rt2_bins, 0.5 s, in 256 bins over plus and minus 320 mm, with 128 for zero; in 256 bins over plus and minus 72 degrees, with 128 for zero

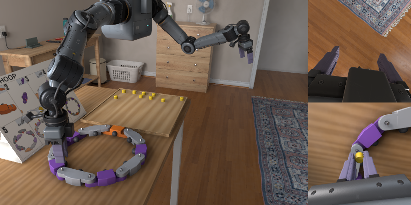R 227 -843 76, 0 1 -100, -46 89 1, 21. L 640 354 184, 21 28 -94, 57 -81 -11, 94. Base. Camera 762 -1337 561, -37 84 -40, 91 41 2

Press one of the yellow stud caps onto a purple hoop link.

0 128 126 122 128 128 127 255 128 128 128 128 128 128 0 128 128 128
